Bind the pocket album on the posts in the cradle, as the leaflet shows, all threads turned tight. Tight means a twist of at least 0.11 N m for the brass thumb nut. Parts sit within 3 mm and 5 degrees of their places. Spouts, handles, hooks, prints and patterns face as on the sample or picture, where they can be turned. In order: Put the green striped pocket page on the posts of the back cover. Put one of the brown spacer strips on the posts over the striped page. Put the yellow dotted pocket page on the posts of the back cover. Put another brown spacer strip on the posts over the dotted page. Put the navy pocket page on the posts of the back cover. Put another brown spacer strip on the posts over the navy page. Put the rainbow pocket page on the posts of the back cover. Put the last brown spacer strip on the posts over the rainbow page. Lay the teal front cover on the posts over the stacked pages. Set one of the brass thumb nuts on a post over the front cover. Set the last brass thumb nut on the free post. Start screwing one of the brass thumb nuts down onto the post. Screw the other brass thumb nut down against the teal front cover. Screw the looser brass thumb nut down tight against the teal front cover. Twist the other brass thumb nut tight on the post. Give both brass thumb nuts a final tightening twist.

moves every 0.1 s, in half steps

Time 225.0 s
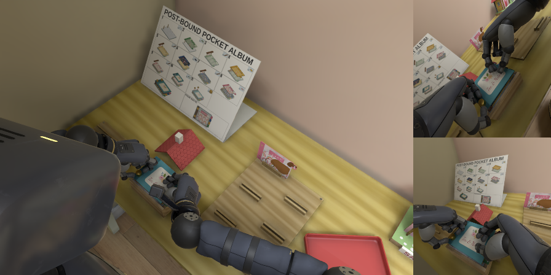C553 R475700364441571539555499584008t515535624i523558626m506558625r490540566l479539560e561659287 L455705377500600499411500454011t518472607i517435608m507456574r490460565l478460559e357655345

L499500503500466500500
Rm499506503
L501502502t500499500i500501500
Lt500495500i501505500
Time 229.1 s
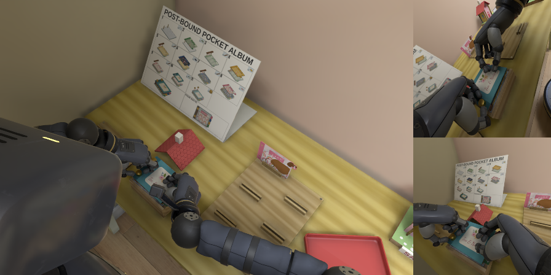C553 R475700364441571539555499584008t515535624i523558626m506559625r490540566l479539560e561659288 L455706377500600499402500480011t517472606i517434608m507457574r490460566l478461560e356652349

Rm500503502 L498500501501456502500
L500500500500432500500e507546455
L500500500500450500500
hold
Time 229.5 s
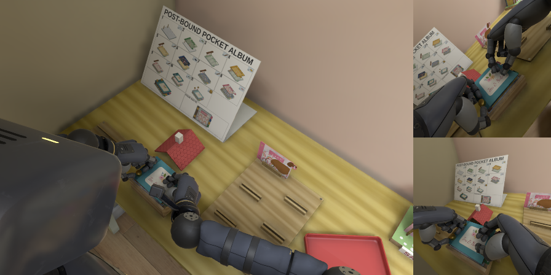C553 R475700364441571539555499584008t515535624i523558626m506559625r490540566l479539560e561659288 L455705377500600499415499448011t517472606i517434608m507457574r490460566l478461560e357658343

hold
L501502502500500500500t500495500i501505500
Rm500502502 L500502500
Li501505500
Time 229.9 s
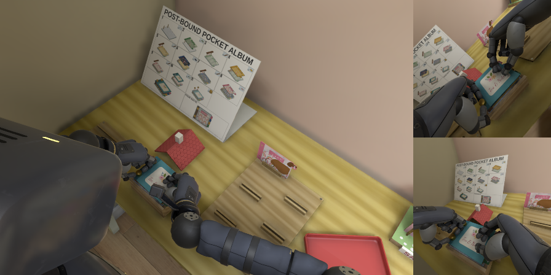C553 R475701364441571539555499584008t515535624i523558626m506559625r490540566l479539560e561659288 L455706377500600499415499447006t517469606i518438608m507457574r490460566l478461560e357658342

Li500505500
Lt501498498i501505497
L500502500t501490494i502512492m500500498r500500497l501499498
Rm500503501 Lt502482489i504518487m500500497
Lt502481489i504519487m500500497r500500497l501500497
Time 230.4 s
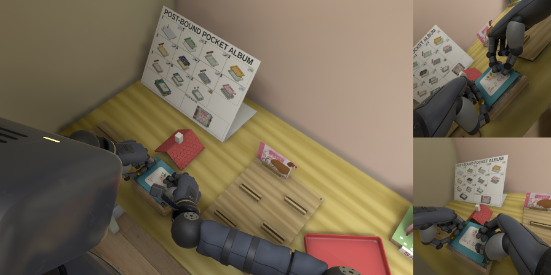C553 R475701364441571539555499583008t515535624i523558626m506558625r490540566l479539560e561659288 L455706377500600499415499447003t518467605i518440607m507457572r490460564l479460558e357658342

Lt503479488i505521487m500500497r500500497l501500498
Lm500500497l501500498
L500502500500506500500m500500497r500500497l500500498
L500504500500528500500m500500497r500500497l500500498
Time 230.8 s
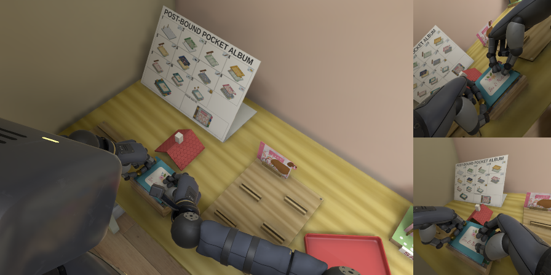C553 R475701364441571539555499584008t515535624i523558626m507559625r490540566l479539560e561659288 L455706377500600499414500448003t518467606i518440608m507457568r490460561l479460555e357658343

L502504499500554500500
L502504499500574500500t502479487m500500497r500499497l500499498
Rm499503502 L503504501500586500500
L503504501500592500500
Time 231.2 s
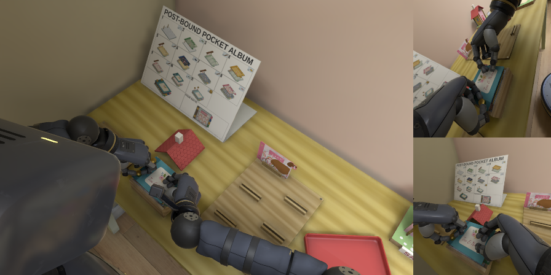C553 R475701364442571539555499583008t515535624i523558626m507558625r490540566l479539560e561659288 L455706377499600500401499487003t518467606i518440608m507457566r490459558l478460553e357650352

L501504502500596500500m500499498r500499498l500499498
L503504501500600500500
Rm500502502 L502504499498604501500
L502504499498606501500i505521485m500499499r500498499
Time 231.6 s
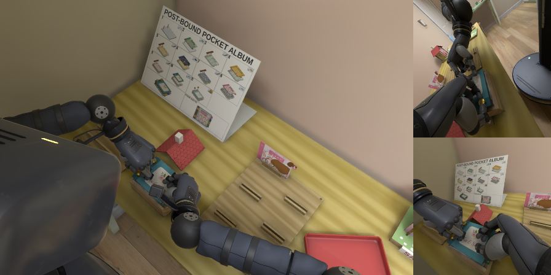C553 R475700364441571539555499583008t515535624i523558626m506559625r490540566l479539560e561659288 L456706377499600500423499563003t518466606i518440608m507456563r490458556l478459551e369651361

L502504499500604500500t501481489i504520487r500499500
L500504500499574498500t500491496i502510495
L501502502498534501500t499500500i500500501m500501501r500501500
Lt499502500i499498500r500501500
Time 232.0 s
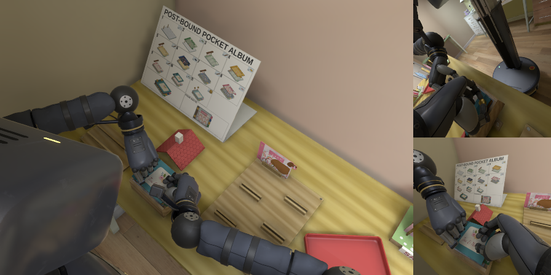C553 R475700364441571539555499584008t515535624i523558626m506558625r490540566l479539560e561659288 L456705377500600500464500593004t519467606i518440608m507455563r490458556l478459551e381652367

Lt499504501i499497499
Rm500503502 L501502502500472500500t500505500i500496499
L501500502500434500500t500504500
Rm500504502 L496500501500412500500t500501499i500497500m500500503r500501502l500501501
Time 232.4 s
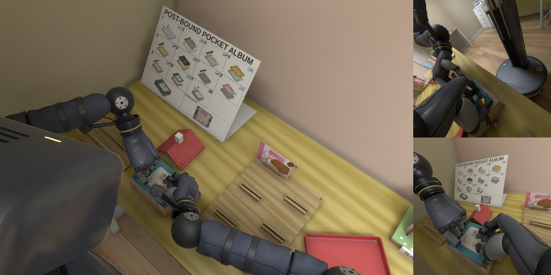C553 R475700364441571539555499584008t515535624i523558626m506558625r490540566l479539560e561659288 L456706377499600500452500588009t518471607i518436608m507456564r490458556l478459551e377652365

L496500501502406499500m500500506r500501506l501502505
L499500503502404499500t499500500m500500506r500501505l500501504
L499500503499404498500m500500506l500501503
Rm500504501 L498500501499406498500m500500505r499499504l500500502
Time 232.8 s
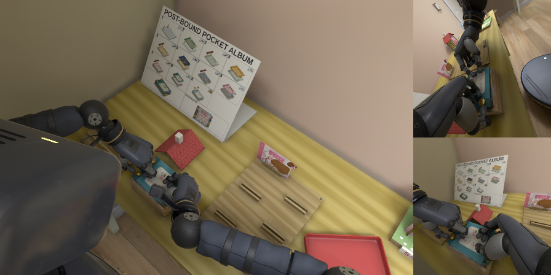C553 R475700364441571539555499584008t515535624i523558626m506558625r490540566l479539560e561659288 L456706377499600500404499527011t517472606i518434608m507456570r491460561l478460555e362650356

L500500500502410499500e463506456
L500500500500408500500l501500502e479530448
L500500500500406500500r500500502
L498500501502428499500l500500502
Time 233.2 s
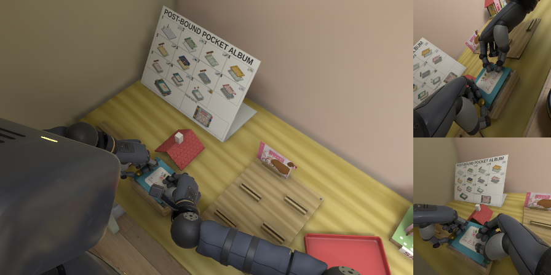C553 R475701364441571539555499584008t515535624i523558626m506559625r490540566l479539560e560659288 L455706377499600499408499460011t517472606i518434608m507456574r490459565l479460557e356654346

Rm500503502 L501500502502466499500r500501501l500500502
Lr500501501
Lt500499500i500501500
Lt500495500i500505500
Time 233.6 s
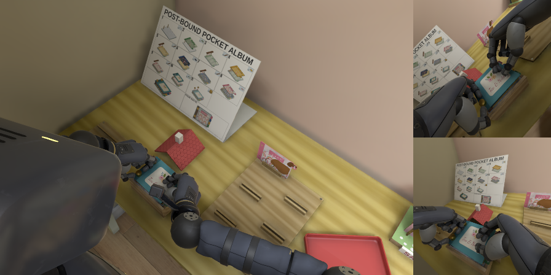C553 R475701364441571539555499584008t515535624i523558626m506558625r490540566l479539560e560659288 L455706377500600500415500447011t517472606i518434608m507456574r490460566l478460559e357657343

Rm500503503
L500502500i500505500
Lt500502500i500505500
Li501505500
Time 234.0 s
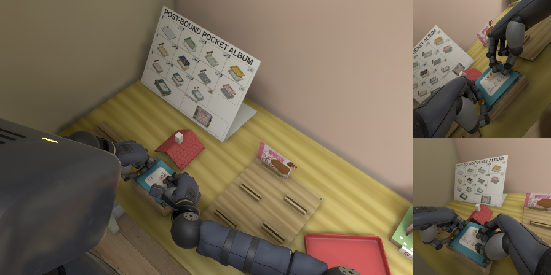C553 R475700364441571539555499583008t515535624i523558626m506558626r490540566l479539560e561659288 L455706377500600500415500447005t517469606i518440608m507456574r490460566l478460559e357657343

Lt501497498i501505497r500500499
Lt502487494i503512492m500500497r500500497l501500498
Rm499504502 Lt503479489i504518487
Lt503480489i504518487m500500497r500500497l501500497
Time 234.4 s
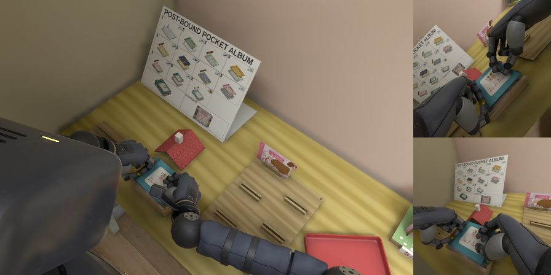C553 R475701364441571539555499583008t515535624i523558626m506558625r490540566l479539560e561659288 L455706377500600500415500447004t518468606i520442607m507456572r490460564l479460558e357657343

Rm499505502 Lt502478488i503521486m500500497r500500497
L500502500500516500500m500500497l501500498
L500504500498542501500m500500497r500500497l500500498
R500510500m500504502 L502504499498564501500m500500497l500500498
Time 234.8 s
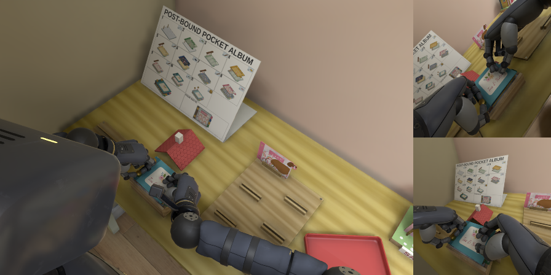C553 R475700364441571539555499584008t515535624i523558626m506559625r490540566l479539560e561659288 L455706377500600500411500455003t518467606i518441608m507456568r490460561l479460556e356654346

L502504499500580500500
L500504500500590500500m500500497r500499497l500499498
L502506499498596501500
Rm501504502 L502506499498600501500
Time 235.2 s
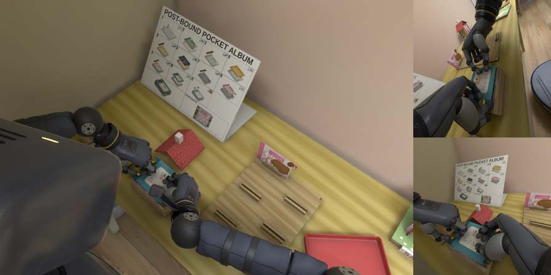C553 R475700364441571539555499584008t515535624i523558626m506558625r490540566l479539560e560659288 L456706377499600500402499522003t521467606i518441609m507456565r490459558l478460553e361648356

L501506497498602501500i505522484m500499498r500499498l500499498
L499506498498604501500
L499506496498606501500
L496504495498594501500t498486492i503516490
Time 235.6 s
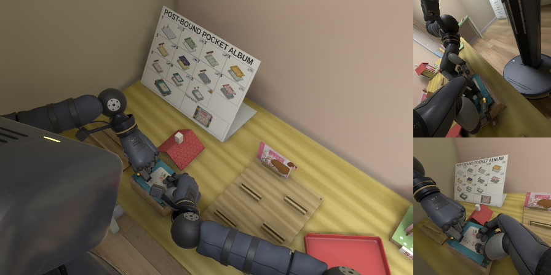C553 R475701364441571539555499584008t515535624i523558626m507558625r490540566l479539560e560659288 L457706377500600500444500583003t522466606i518441609m507455563r490459556l478459551e376651365

L494504496500556500500t500497499i501504498m500500501r500500501l500500501
Rm499505502 L495502498t500502500i500499500
Lt500503501i499498500
L498502501501490502500t500504500i499497499
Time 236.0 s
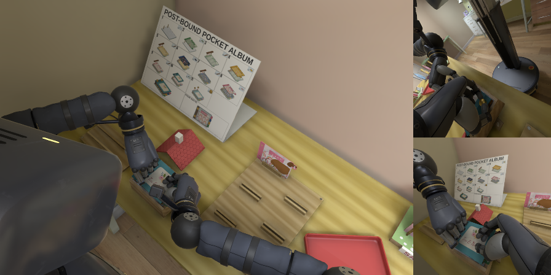C553 R475701364441571539555499584008t515535624i523558626m507559625r490540566l479539560e560659288 L456705377500600501465500594005t522468606i518440609m507455564r490459557l478459552e381651367

L501502502499454503500t500506501i499494499m500501501r500500501l500501501
L499500504500420500500t497503500m500501505r500500503l501502503
Rm500504503 L497500503500406500500t496501500i499497500m500500506r500501504l500500503
L496498501500404500500m500500506l501501505
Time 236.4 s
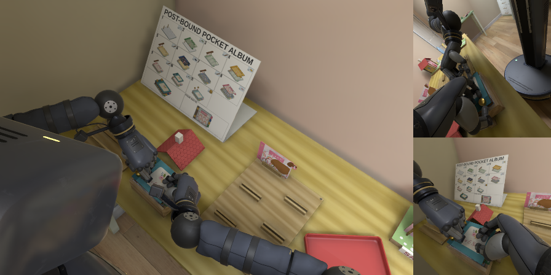C553 R475701364441571539555499584008t515535624i523558626m506559625r490540566l479539560e560659288 L456706377499600500431499572012t521473607i517434608m507456567r490459559l478460554e370651362

L498500501500406500500t498499500i500501500m499500506r500502503
L501500502501406497500r500501503
L501500502501408497500t499500500l500500502
L500500500500410500500m500500501r500500502e471524449
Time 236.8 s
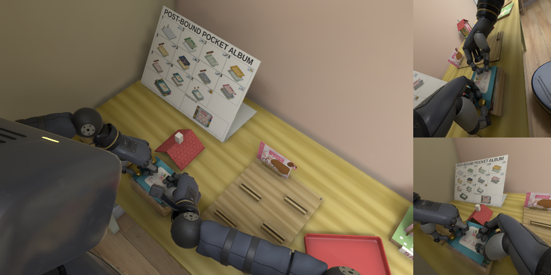C553 R475700364441571539555499584008t515535624i523558626m506558625r490540566l479539560e560659288 L455706377499600500400499502011t518472607i517434608m506456573r490461563l479461558e358648354

L499500498500410500500r500500502l500500501
L498500501500414500500
L499500503502444499500r500499501
Lr500499501
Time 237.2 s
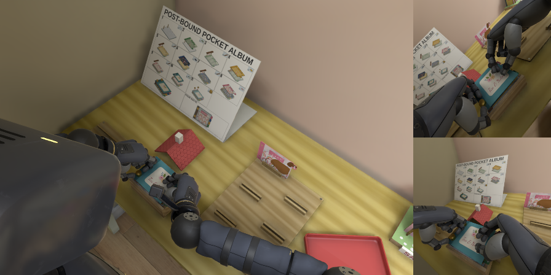C553 R475700364441571539555499584008t515535624i523558626m506558625r490540566l479539560e560659288 L455705377500600499413500450011t518472607i517434608m506457574r490461565l478461559e357656344

hold
hold
Lt500496500i501505500
L500504500t500495500
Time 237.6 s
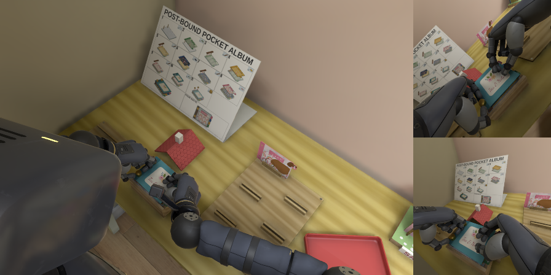C553 R475700364441571539555499584008t515535624i523558626m506558625r490540566l479539560e560659288 L455706377500600500415500447008t518470607i518436608m506457574r490460566l478461559e357657343

Li501506500
L500504500500506500500i501506500
Rm500505502 L501504502500526500500t500503499i500501499
L501504502498550501500t501494496i501508495m500500499r500500499l501500499
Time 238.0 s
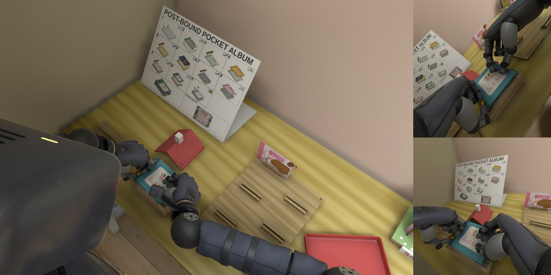C553 R475700364441571539555499584008t515535624i523558626m506559625r490540566l479539560e560659288 L455706377500600500409500459006t518469606i518440608m506456574r490460566l478461559e356655345

L500504500498570501500t502485491i503514490m500500497r500500497l500500497
L501502502500582500500t502479488i504519487l501500497
L500502500500590500500t501480489i504519488m500500497r500500497
L502502499498594501500t499479488i505521487m500500497r500500497l501499498
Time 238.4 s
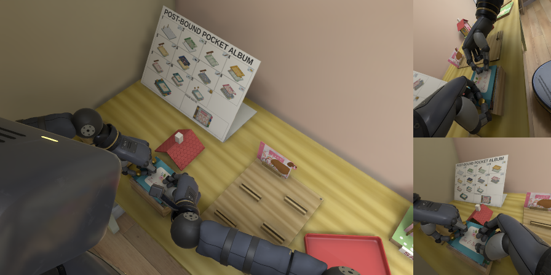C553 R475701364441571539555499584008t515535624i523558626m506558625r490540566l479539560e560659288 L455706377499600501402499519003t522466606i518440607m506456570r490460563l479460556e359648355

L501502497498598501500m500500497l500500498
L501502496499602498500t497480488i505521486m500500497r500500497l500500498
L501504496500604500500m500500497r500500497l500500498
L501504497498602501500
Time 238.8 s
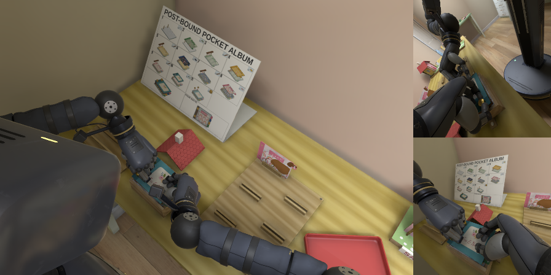C553 R475701364441571539555499584008t515535624i523558626m506559625r490540566l479539560e560659288 L456706376500600501441500581002t523466606i518441608m506456566r491460559l479460553e372650363

L500502500498576501500t496480487m500500497r499499497l500499498
L501502502501536502500
L503502503501510502500
Lt495481487i505521485m500499498r500499499l500499499
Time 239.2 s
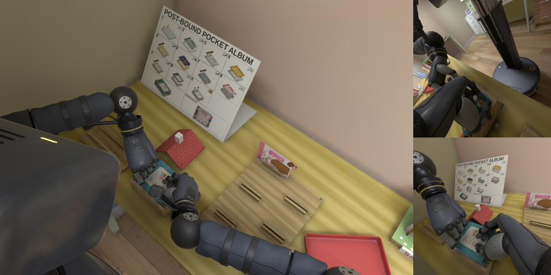C553 R475700364442571539555499584009t515535624i523558626m506560625r490540566l479539560e560659288 L456706376500600500463500593001t523465606i518441608m506456564r490459557l478459552e380651367

Rm500503502 L501500502500500500500
hold
Rm500502502 Lr500498499
hold
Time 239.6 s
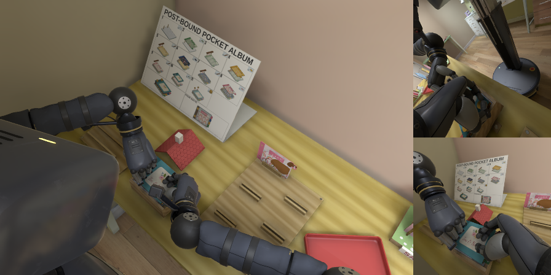C553 R475700364442571539555499583009t515535624i523558626m507560626r490540566l479539560e560659288 L455706375500600499464501593000t523462604i518443608m506455563r490458556l478458551e380651367

Lt498482489i505521485
Rm499501501 Lt498488494i505521485
Lt499488494
Rm499501501 L504502511t498491496i504518488m500500501r500500501
L507504512t496502501i501506494m500501506r500500503l500501501
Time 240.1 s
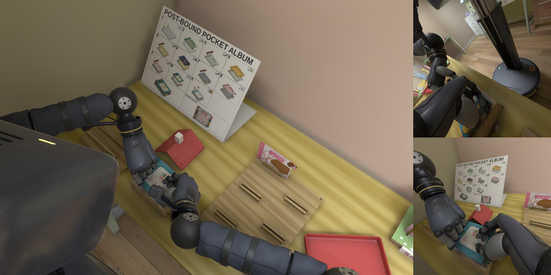C553 R475700364442571540555499583009t515535624i523558626m506560626r490540566l479539560e560659288 L455706375500600499464501593000t523455602i519445608m506455563r490457556l478458551e380651367

Rm500500501 Lt495512505i499492499m500499508r500502508l501502505
Lt495518505i499488500m500501506r500503508l501502508
Rm500499500 Lt494519506m500500503r500502506
Lt493521507m500500502r500501503
